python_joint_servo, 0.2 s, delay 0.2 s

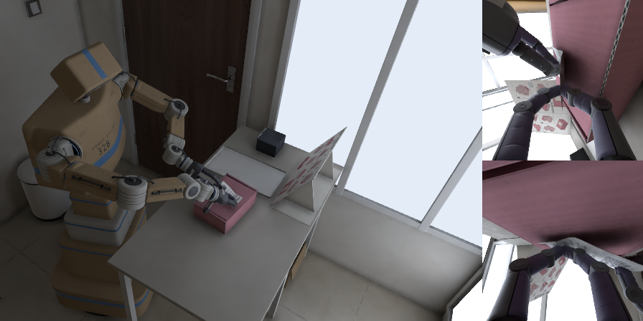R joints 93 17 -108 63 -26 6 5, 629 -60 89, 50 55 -67, -75 67 -1, 0, tips 0 -6 143, 0 3 144. L joints 68 9 -93 92 8 -70 75, 558 -20 108, 90 -23 -38, -35 17 -92, 0, tips 0 3 144, 0 -7 145. Torso joints 421. Base. Camera 691 -1168 1297, -3 75 -66, 99 13 10
right.servo_j([1.619, 0.293, -1.888, 1.104, -0.448, 0.098, 0.093])
right.gripper.move(0.000)
right.move_thumb(0.000, -0.006, 0.143)
right.move_index(0.000, 0.003, 0.144)
left.servo_j([1.184, 0.154, -1.632, 1.602, 0.148, -1.214, 1.304])
left.gripper.move(0.000)
left.move_thumb(0.000, 0.003, 0.144)
left.move_index(0.000, -0.007, 0.145)
torso.move(0.421)
base.move(0.000, 0.000, 0.000)

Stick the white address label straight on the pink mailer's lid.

right.servo_j([1.619, 0.297, -1.880, 1.112, -0.453, 0.092, 0.090])
right.move_thumb(0.000, 0.023, 0.125)
right.move_index(0.000, -0.039, 0.111)
left.servo_j([1.187, 0.156, -1.633, 1.610, 0.150, -1.220, 1.303])
left.move_thumb(0.000, -0.024, 0.126)
left.move_index(0.000, 0.033, 0.113)
torso.move(0.420)
